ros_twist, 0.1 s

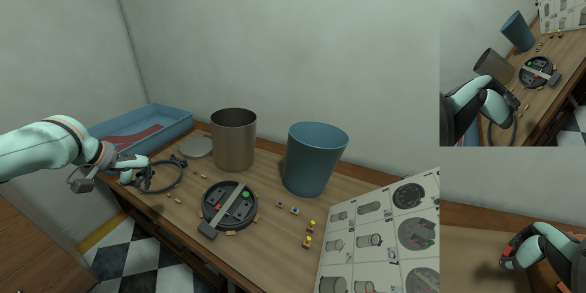R 697 -448 827, 32 27 -91, 65 -76 0, 18, tips 13 18 105, 13 61 105, 5 37 62. L 421 298 1015, 0 0 -100, -87 50 0, 0, tips 18 -37 67, 14 -41 105, 5 -36 62. Base. Camera 183 24 1332, 79 24 -56, 26 -96 -5

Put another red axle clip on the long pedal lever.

right_twist: {linear: {x: 0.000, y: 0.000, z: 0.000}, angular: {x: 0.00, y: 0.00, z: 0.00}}
right_gripper: {position: 0.010}
right_thumb: {thumb_x: 0.000, thumb_y: 0.015, thumb_z: 0.000}
right_index: {index_x: 0.000, index_y: -0.010, index_z: 0.000}
right_middle: {middle_x: 0.000, middle_y: 0.000, middle_z: 0.000}
left_twist: {linear: {x: 0.000, y: 0.000, z: 0.000}, angular: {x: 0.00, y: 0.00, z: 0.00}}
left_gripper: {position: 0.000}
left_thumb: {thumb_x: 0.000, thumb_y: 0.000, thumb_z: 0.000}
left_index: {index_x: 0.000, index_y: 0.000, index_z: 0.000}
left_middle: {middle_x: 0.000, middle_y: 0.000, middle_z: 0.000}
cmd_vel: {linear: {x: 0.000, y: 0.000}, angular: {z: 0.00}}
